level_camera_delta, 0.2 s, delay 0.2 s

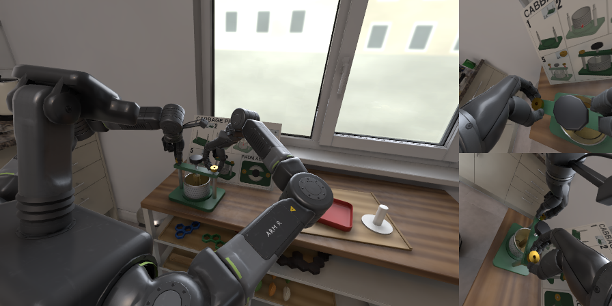R -43 381 674, 0 100 0, -86 0 51, 22, tips 15 29 124, 23 66 125, 6 65 125, -10 43 56, -22 42 51. L -188 382 735, 0 100 0, 29 0 -96, 21, tips 16 -29 124, 24 -65 125, 6 -65 125, -10 -43 56, -22 -42 51. Base. Camera 539, 1 43 90, 100 -3 0

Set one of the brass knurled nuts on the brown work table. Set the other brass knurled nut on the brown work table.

R500496500500500500484t502520493i499491497m499490496r500500500l500500500 L500497500500500500485t501482494i499507498m500509496r500500500l500500500 B500500500
